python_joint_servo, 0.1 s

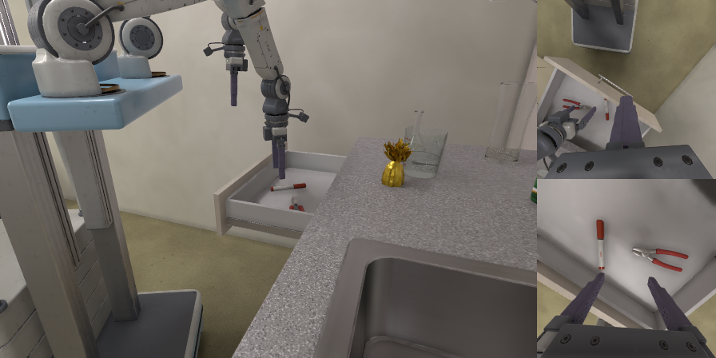R joints -39 63 91 0 24 -147, 652 117 790, 3 2 -100, 11 -99 -2, 80. L joints 22 17 140 1 27 -10, 521 281 970, -6 -4 -100, -23 97 -2, 0. Torso joints 762. Camera 564 -784 1128, 6 92 -38, 100 -7 -2
right.servo_j([-0.682, 1.102, 1.583, -0.002, 0.417, -2.567])
right.gripper.move(0.080)
left.servo_j([0.388, 0.293, 2.444, 0.020, 0.475, -0.176])
left.gripper.move(0.000)
torso.move(0.762)

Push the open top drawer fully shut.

right.servo_j([-0.608, 0.943, 1.905, 0.002, 0.267, -2.575])
left.servo_j([0.439, 0.541, 2.504, 0.023, 0.192, -0.276])
